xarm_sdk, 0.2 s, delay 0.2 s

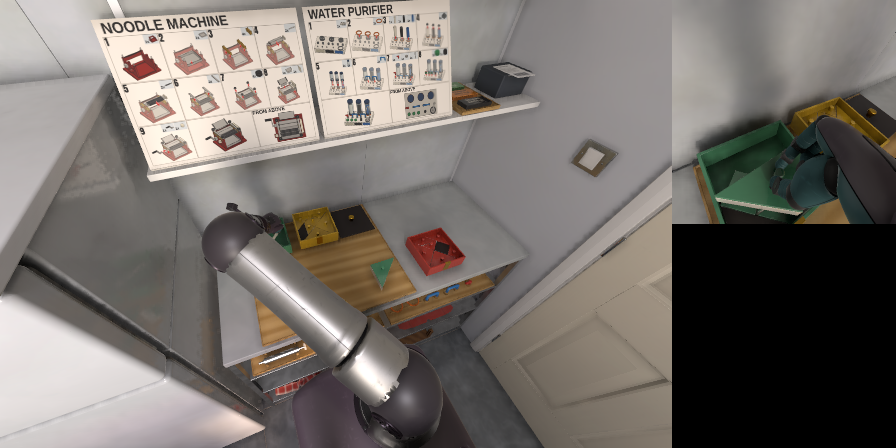R 728 157 939, 32 24 -92, 61 -80 0, 1, tips 15 34 124, 16 57 126, 6 44 69, -10 41 61, -21 40 55. Base. Camera 18 128 1697, 63 -23 -74, -34 -94 0
arm.set_servo_cartesian([728.4, 157.0, 939.5, -180.0, -23.6, 37.3])
arm.set_gripper_position(11)
arm.move_thumb(14.8, 34.0, 124.5)
arm.move_index(16.3, 57.0, 126.0)
arm.move_middle(6.3, 43.5, 68.9)
arm.move_ring(-10.1, 41.2, 60.8)
arm.move_little(-21.5, 40.2, 55.3)
base.move(0.0, 0.0, 0.0)

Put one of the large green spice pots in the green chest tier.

arm.set_servo_cartesian([798.1, 154.3, 934.2, -179.9, -24.0, 37.3])
arm.set_gripper_position(0)
arm.move_thumb(16.8, 39.0, 123.5)
arm.move_index(17.0, 51.9, 124.5)
arm.move_middle(6.2, 43.4, 68.7)
arm.move_ring(-10.2, 41.3, 60.4)
arm.move_little(-21.1, 40.3, 55.4)
base.move(-0.2, 0.2, 0.0)
